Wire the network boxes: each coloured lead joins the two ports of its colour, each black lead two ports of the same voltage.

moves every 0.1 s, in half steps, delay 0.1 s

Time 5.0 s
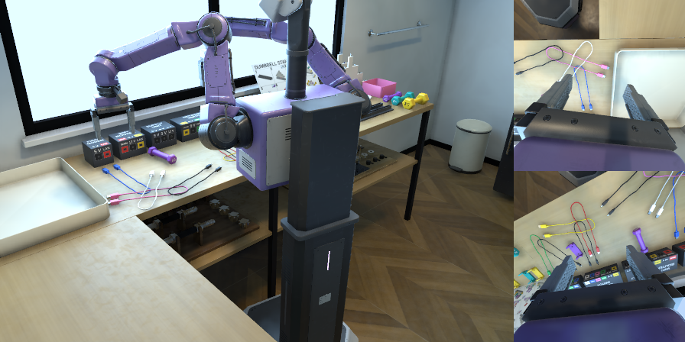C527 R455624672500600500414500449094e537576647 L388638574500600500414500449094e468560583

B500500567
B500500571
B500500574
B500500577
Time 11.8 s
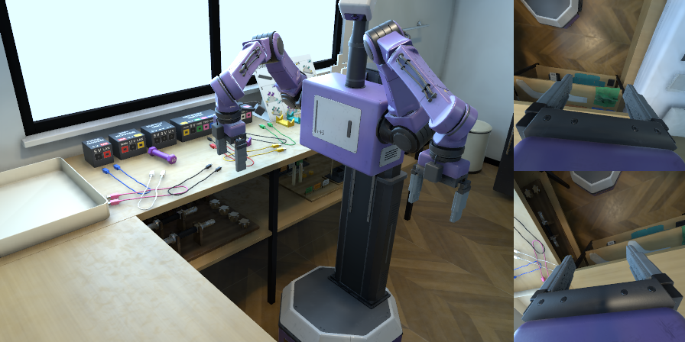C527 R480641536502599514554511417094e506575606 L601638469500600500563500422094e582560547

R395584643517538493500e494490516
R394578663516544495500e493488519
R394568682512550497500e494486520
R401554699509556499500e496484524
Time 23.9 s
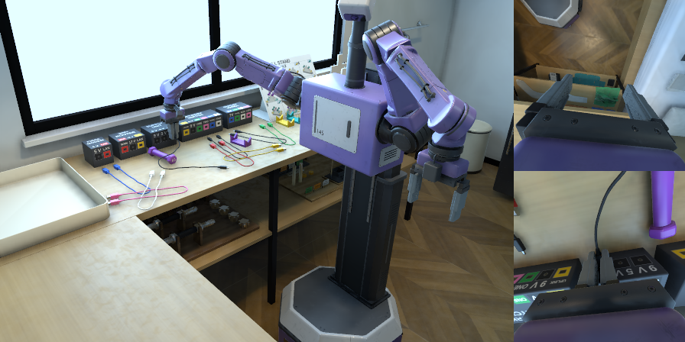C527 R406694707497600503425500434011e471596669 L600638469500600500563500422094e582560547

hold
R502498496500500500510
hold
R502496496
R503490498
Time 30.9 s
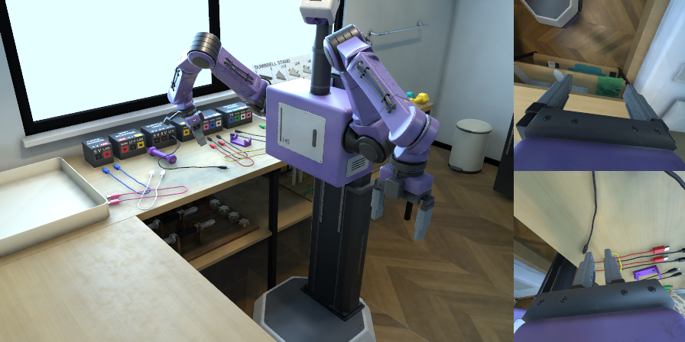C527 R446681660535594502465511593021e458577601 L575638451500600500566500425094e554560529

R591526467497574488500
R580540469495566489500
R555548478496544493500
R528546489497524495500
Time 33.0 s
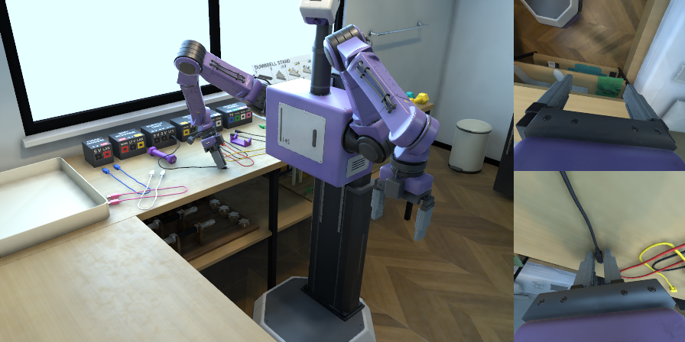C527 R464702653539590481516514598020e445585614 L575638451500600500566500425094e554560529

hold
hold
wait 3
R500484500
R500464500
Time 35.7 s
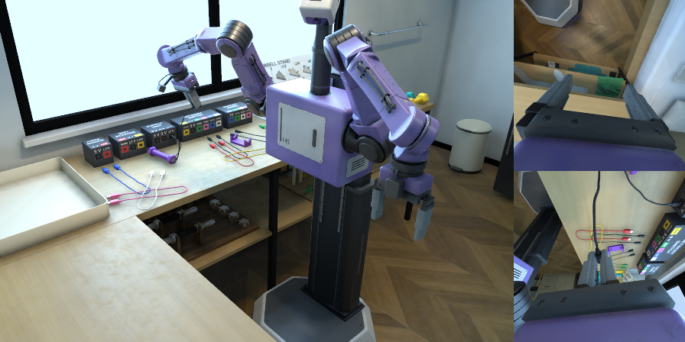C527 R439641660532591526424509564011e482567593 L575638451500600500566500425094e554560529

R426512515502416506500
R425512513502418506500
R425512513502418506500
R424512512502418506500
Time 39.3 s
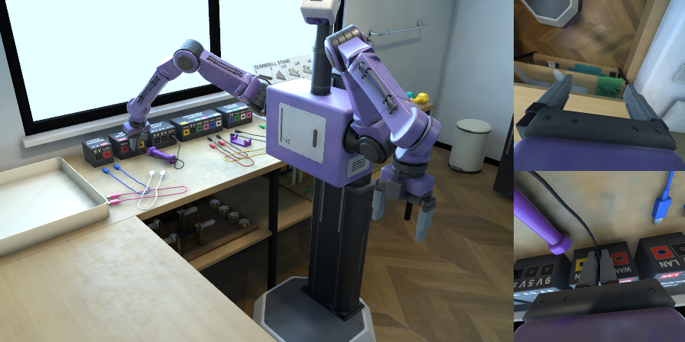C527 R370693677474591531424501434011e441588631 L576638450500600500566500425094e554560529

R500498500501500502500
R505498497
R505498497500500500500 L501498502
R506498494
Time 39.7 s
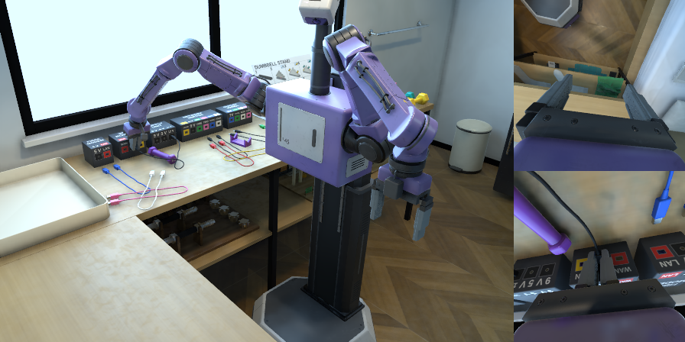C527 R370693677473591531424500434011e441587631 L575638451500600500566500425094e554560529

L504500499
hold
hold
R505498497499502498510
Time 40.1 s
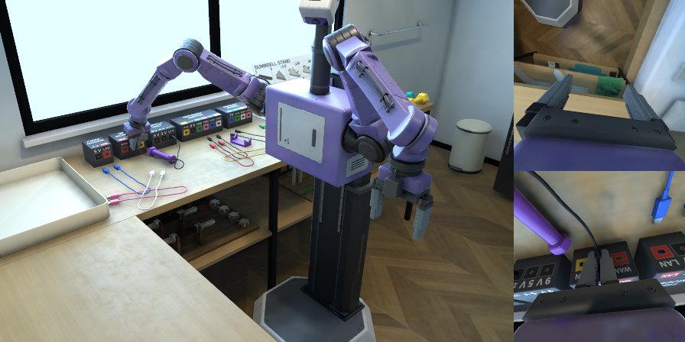C527 R370693677473591531424500434011e441587630 L575638451500600500566500425094e554560529

hold
R503496498
R502498499500500500500
R502498499
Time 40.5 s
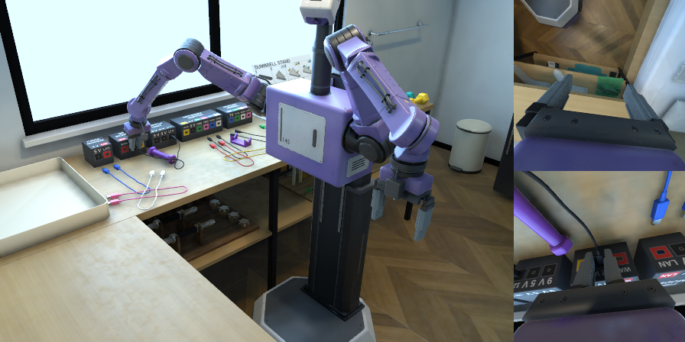C527 R371692676474591531424500435021e441587630 L575638451500600500566500425094e554560529

R504486495
R508468487500498500500
R519448466499490498500
R530442444495480496500
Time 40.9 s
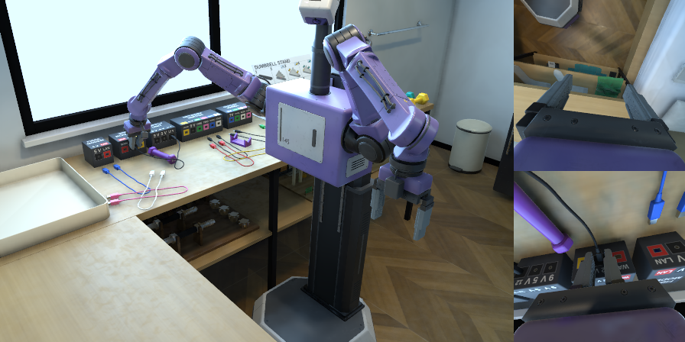C527 R372689675473591531425500434021e442585629 L575638451500600500566500425094e554560529

R541456413493464493500
R547478390491450489500
R552494375491440487500
R551500371490436485500
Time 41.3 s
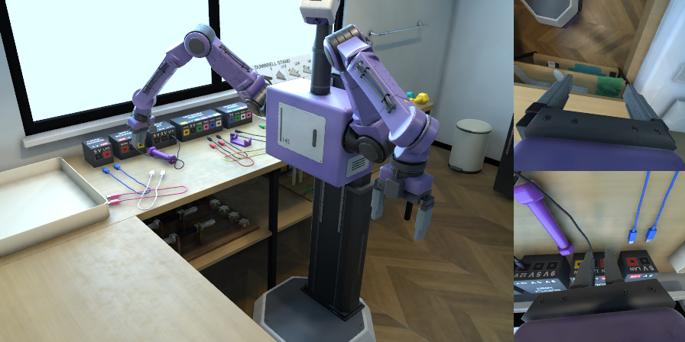C527 R379682660472594521441500419021e451574628 L575638451500600500566500425094e554560529

R553500369492434484500
R556500370492434481500
R557498372495434482500e527480516
R557498372497434481500
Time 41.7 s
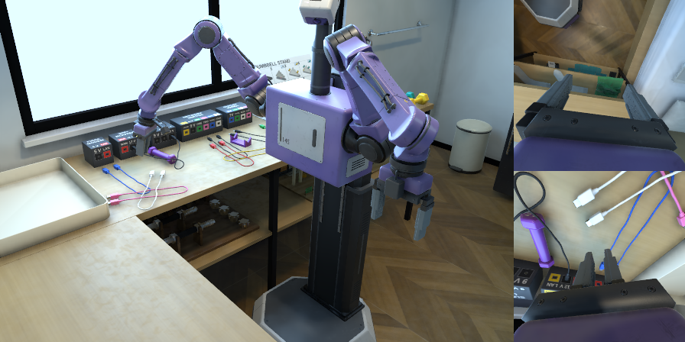C527 R389682637476597506477500403021e458568630 L575638451500600500566500425094e554560529

R557500372498434482500
R557500372500434481500
R558500373501434480500
R556498375502434482500
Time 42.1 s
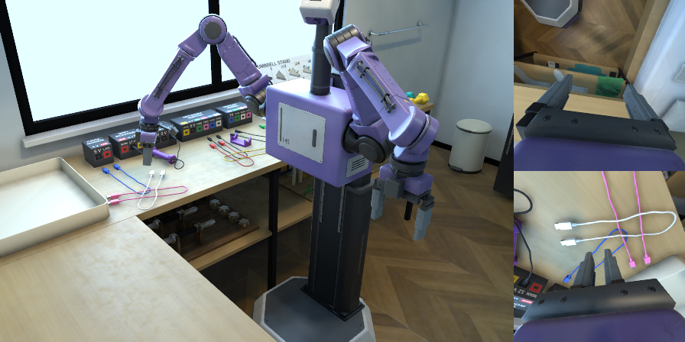C527 R400682616486599498516501401021e462565631 L575638451500600500566500425094e554560529

R557498379505436482500
R554498386506440484500
R542500408506452487500
R530500433503464491500
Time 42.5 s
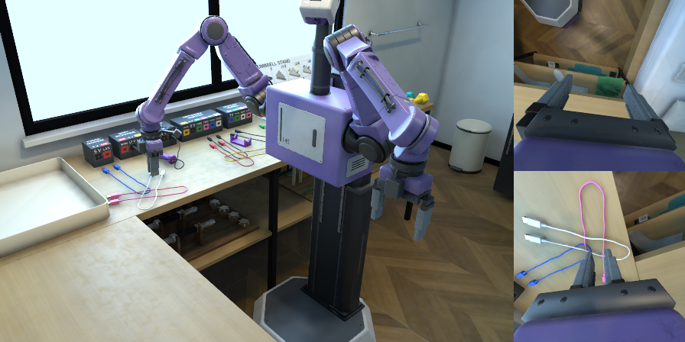C527 R410682595496600499552501414021e462565625 L575638451500600500566500425094e554560529

R516502463501480494500
hold
hold
hold
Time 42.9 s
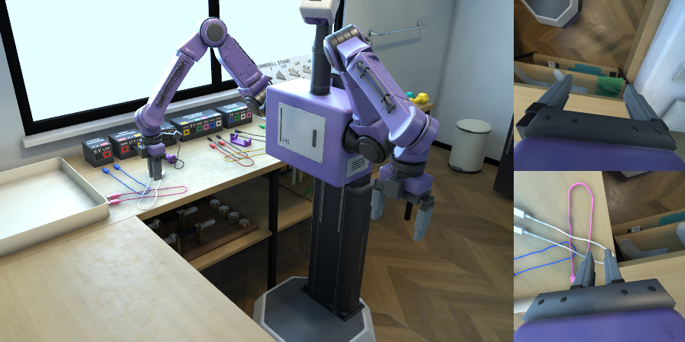C527 R413682589500600500562500421021e461566622 L575638451500600500566500425094e554560529

hold
B498500500
B491500500
R501498502 B481500499
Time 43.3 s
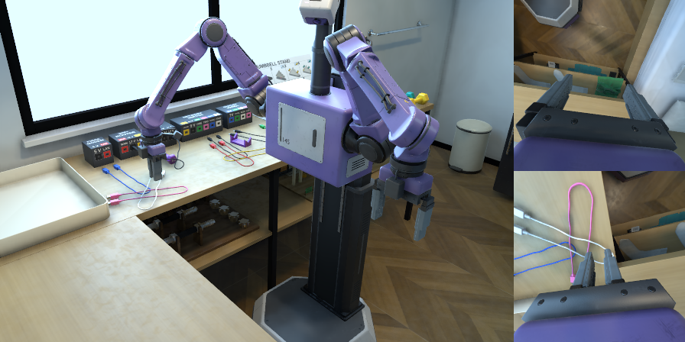C527 R413682589500600500562500421021e461567622 L575638451500600500566500425094e554560529

B471500499
B462500499
B453500499
B445500498
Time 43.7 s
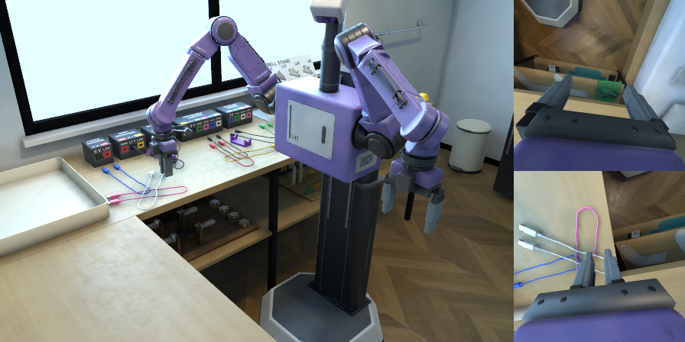C527 R422682598500600500561500421021e469566630 L585638459500600500566500425094e562560536

B439500498
B434500498
B430500498
B428500498
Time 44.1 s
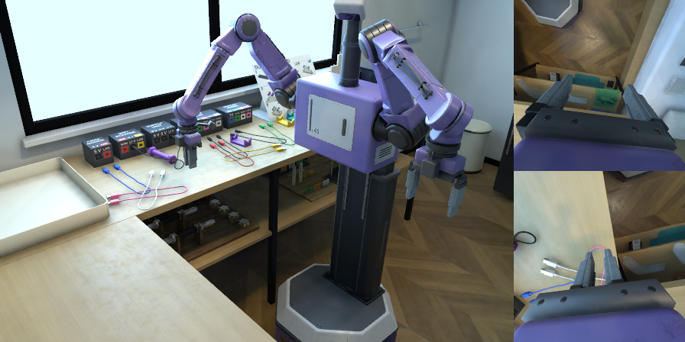C527 R442682615500600500561500421021e487566646 L603638476500600500565500424094e580560552

B427500498
B428500498
B430500498
B434500498
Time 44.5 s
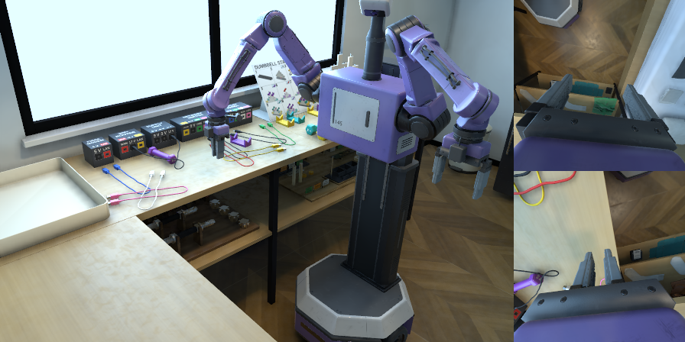C527 R464682636500600500561500420021e510566666 L625638496500600500565500424094e602560571

B439500498
B446500498
B453500498
B461500499
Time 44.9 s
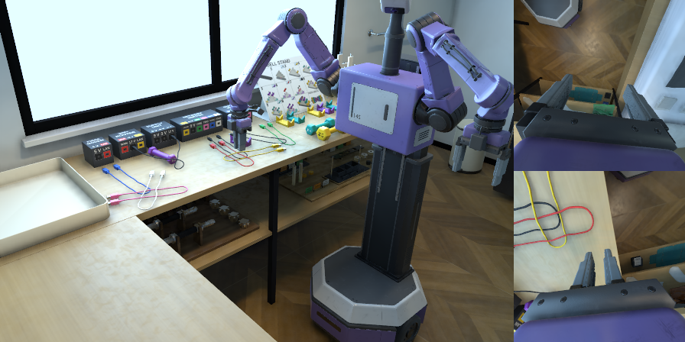C527 R483682652499600500560500420021e529566683 L643638512500600500565500424094e621560588

B471500499
B481500500
B491500500
hold
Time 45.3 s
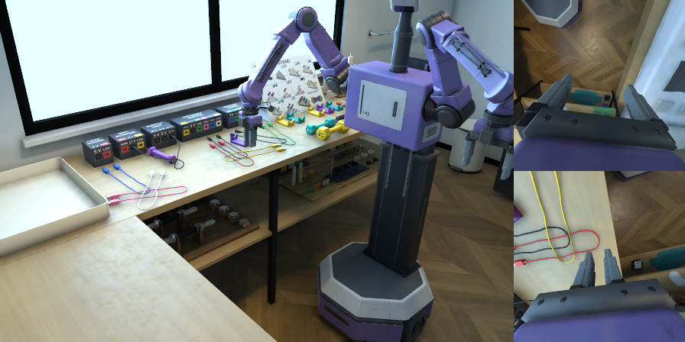C527 R492681660499600500560500420021e539566692 L651638519500600500564500423094e631560596

hold
hold
hold
hold
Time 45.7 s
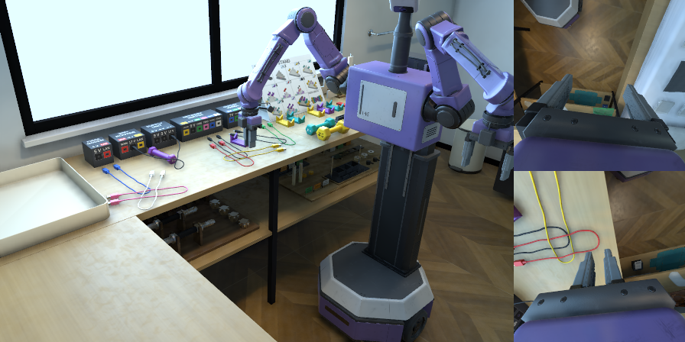C527 R491682659500600500560500420021e540566692 L651638518500600500564500423094e631560597

hold
hold
R500512500500502500500
R498524501500504500500
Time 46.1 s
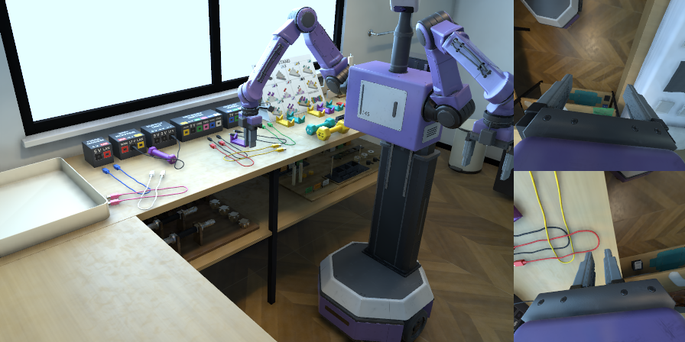C527 R491682659500600500560500420021e540566692 L651638519500600500564500423094e631560597

R499546503500508500500
R497562502500510500500
R499570503500510500500
R498566501500508500500
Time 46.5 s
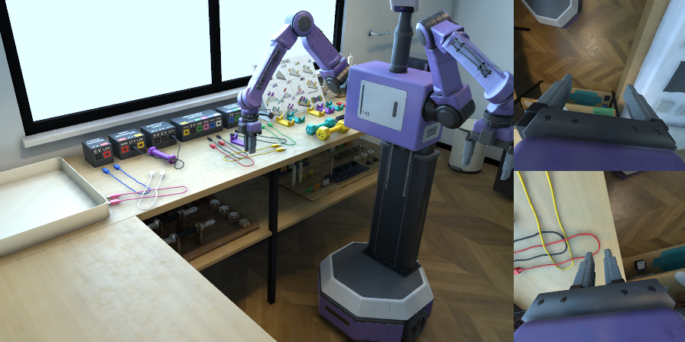C527 R491690660500600500556500417021e537569689 L651638519500600500564500424094e631560597

R498558501
R500552500
R500544500
R501536502
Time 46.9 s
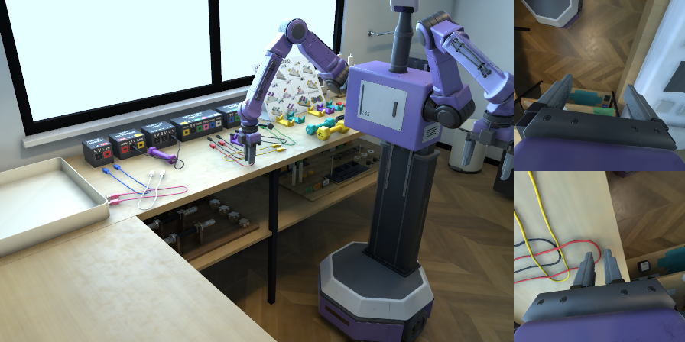C527 R491701660500600500554500416021e531575685 L651638519500600500564500424094e631560597

R501522502
hold
hold
hold
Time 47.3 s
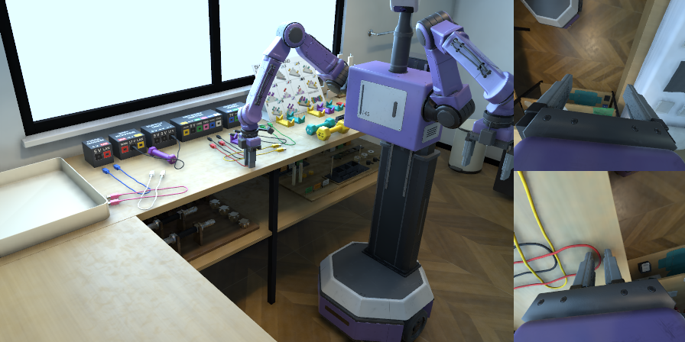C527 R491704660500600500554500416021e529578684 L651638519500600500564500423094e631560597

R500500500500500500479
hold
hold
hold
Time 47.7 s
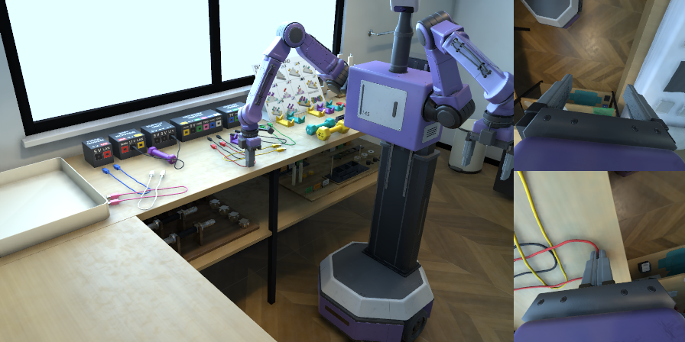C527 R491704660500600500554500416003e529578684 L651638519500600500564500423094e631560597

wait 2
R496484505
R492464510
R481436522
R473418535
R459406551
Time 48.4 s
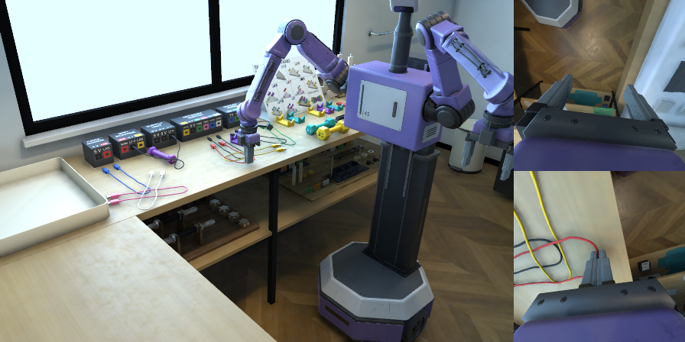C527 R489699662500600500554500416003e531575687 L651638519500600500564500424094e631560597

R450402562
R442402569
R441400570
R444398568
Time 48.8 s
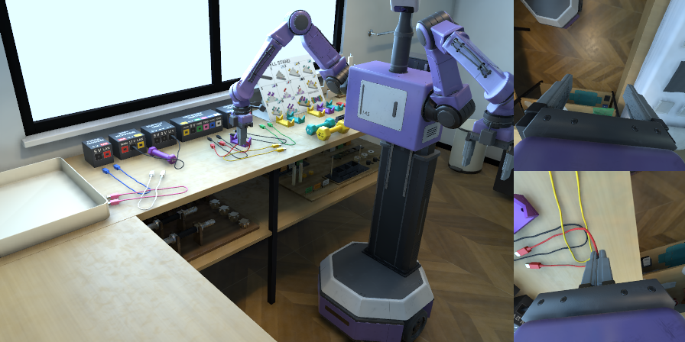C527 R481682671500600500554500416003e536569698 L651638519500600500564500424094e631560597

R448392563
R457384552
R465378542
R479372526e531482522
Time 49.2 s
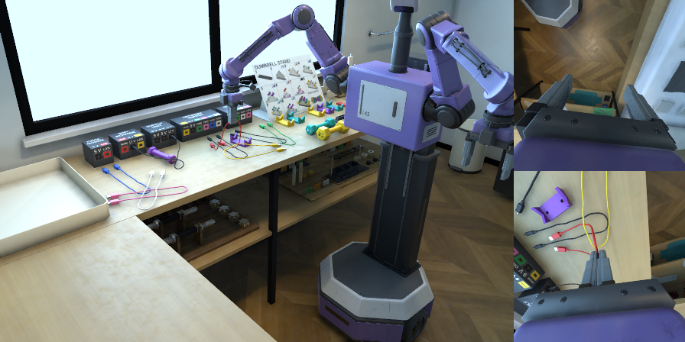C527 R472663682500600500554500416003e540566706 L651638519500600500564500424094e631560597

R488368515
R494364506
R499364503
R500364500
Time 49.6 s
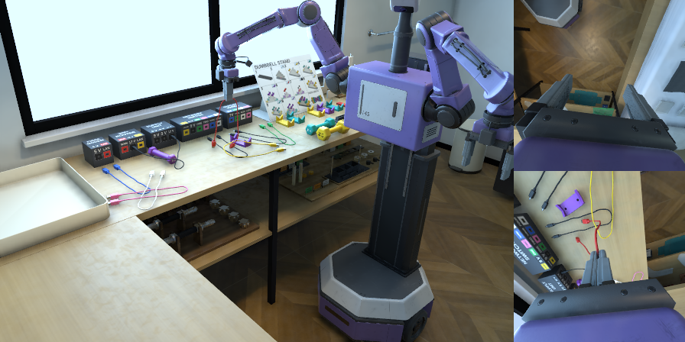C527 R469640686500600500554500416003e546563710 L651638519500600500564500423094e631560597

R499366498500498500500
R482374495500484500500
R467394490500466500500
R444446484502444499500
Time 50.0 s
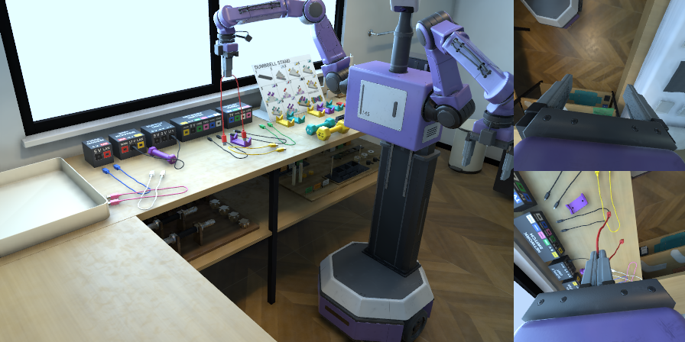C527 R468616686499600500556500417003e549561708 L651638519500600500564500423094e631560597

R426500479502428499500
R415544477500418500500
R415566477500416500500
R427586481498424501500
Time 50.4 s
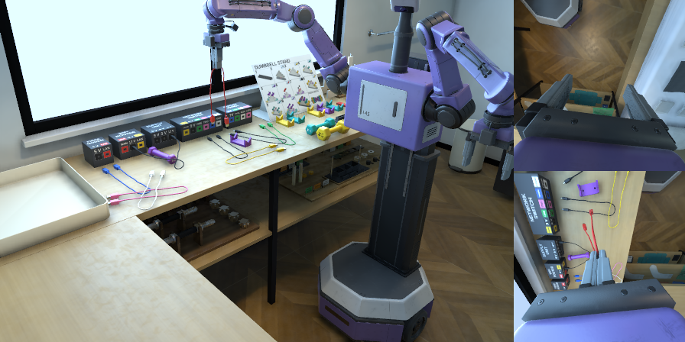C527 R457611682500600500583500445003e537568705 L651638519500600500564500424094e631560597

R443602482498438501500
R466612489498460501500
R487616492501478502500
R519612492
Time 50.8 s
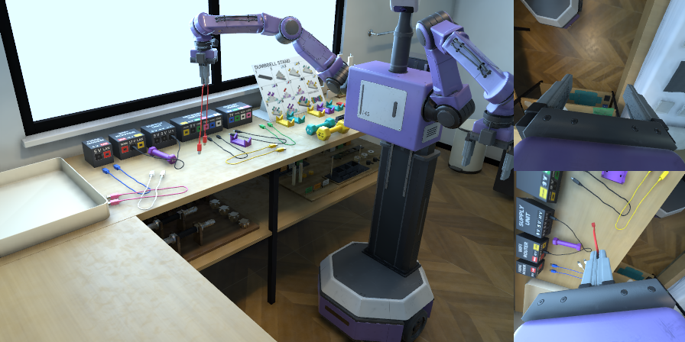C527 R446627679500600500598499481003e527578703 L651638519500600500564500424094e631560597

R547604491
R582582487e543460544
R608562482
R624544478
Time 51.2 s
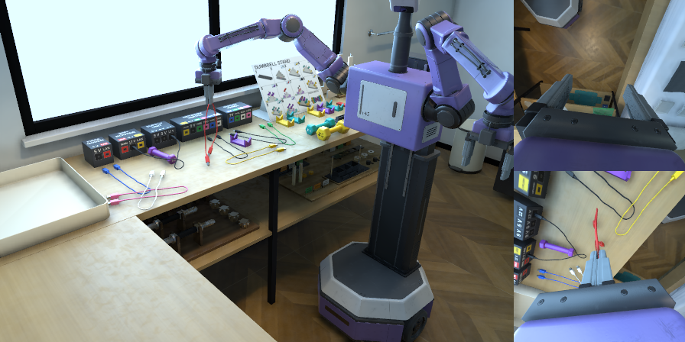C527 R452646678500600501599501484003e530575707 L651638519500600500564500424094e631560597

R631540477
R629544478
R626550477e560462504
R617564478e550466482
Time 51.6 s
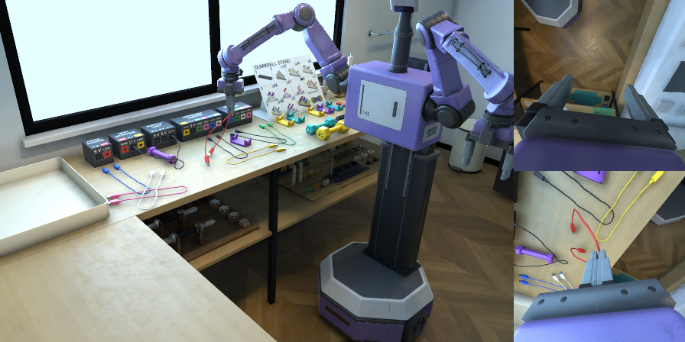C527 R474654674499600500599501485003e542566713 L651638519500600500564500424094e631560597

R606580483e535474470
R591598486e509488466
R573612488499500498500e484504465
R558620490
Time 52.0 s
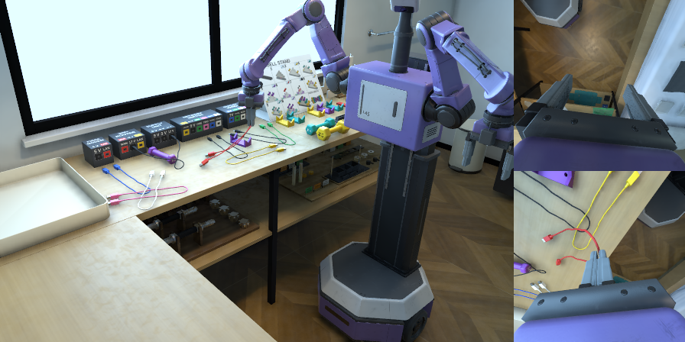C527 R494667671499600501599501484003e549561710 L651638519500600500564500424094e631560597

R548624493
R541622493
R538614492
R529590493
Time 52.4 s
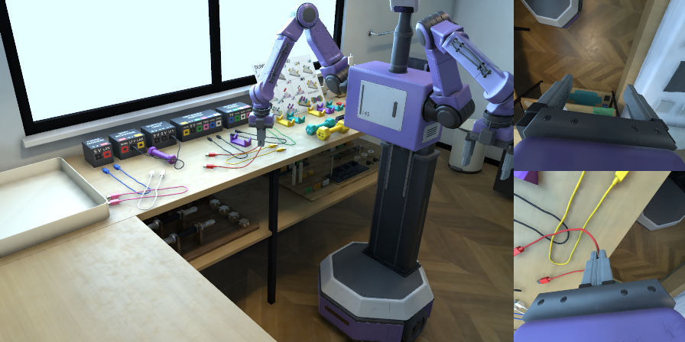C527 R503689670500600500599500484003e541565701 L651638519500600500564500423094e631560597

R519566497
R511536498
hold
hold
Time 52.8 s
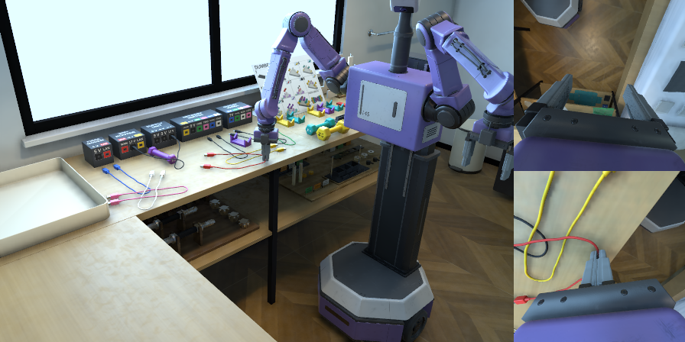C527 R507702669500600500599500484003e534571692 L651638519500600500564500423094e631560597

hold
hold
R499500503500500500529
hold
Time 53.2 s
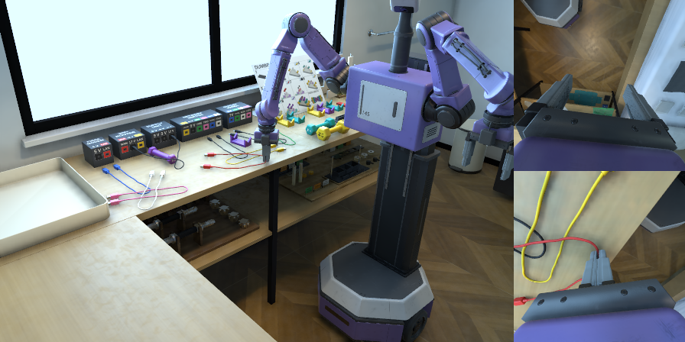C527 R507702669500600500599500485003e534571692 L651638519500600500564500423094e631560597

hold
hold
R500494500
R500482500
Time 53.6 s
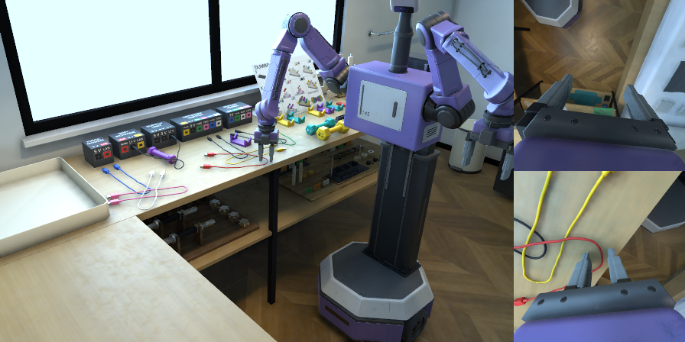C527 R507702669500600500599500485032e534571692 L651638519500600500564500424094e631560597

R500464500
R499444498
R499428498
R499420496500498500500
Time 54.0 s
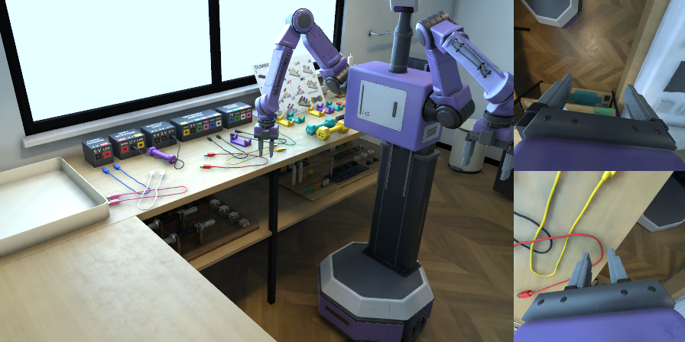C527 R507696669500600500599500485032e537568695 L651638519500600500564500424094e631560597

R501426497
R501442502
R502464503501502497500
R499482503
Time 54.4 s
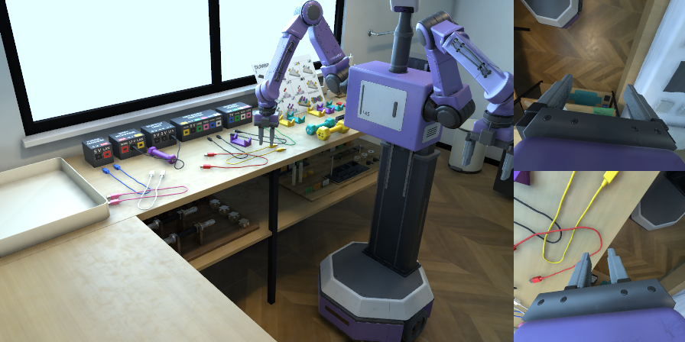C527 R507683669499600500599501485032e546562702 L651638519500600500564500424094e631560597

R500494500
R500498500500500500500
R500500500
hold
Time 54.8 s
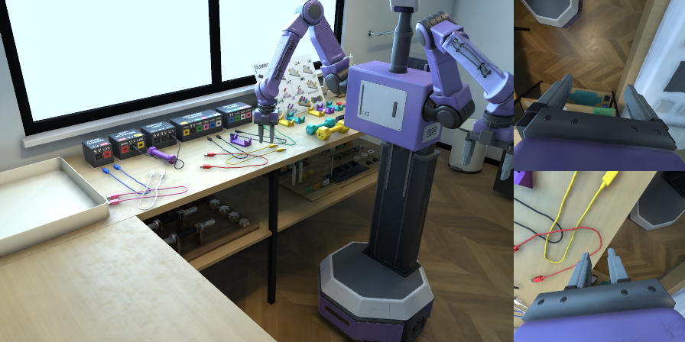C527 R507682669500600500599500485032e547561703 L651638519500600500564500423094e631560597

B502500500
B509500500
B519500500
B531500500
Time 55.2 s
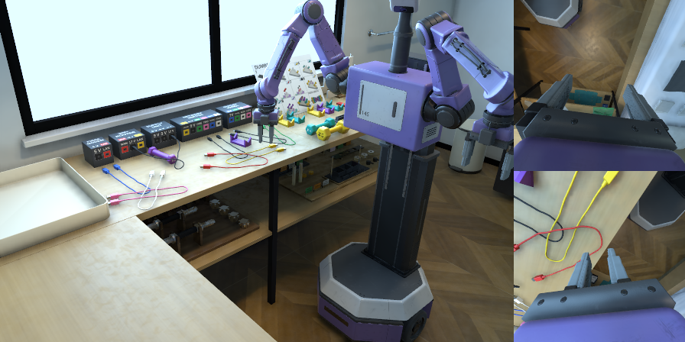C527 R506682668500600500599500485032e546561703 L650638518500600500564500423094e630560596

B541500500
B550500500
B558500499
B564500499
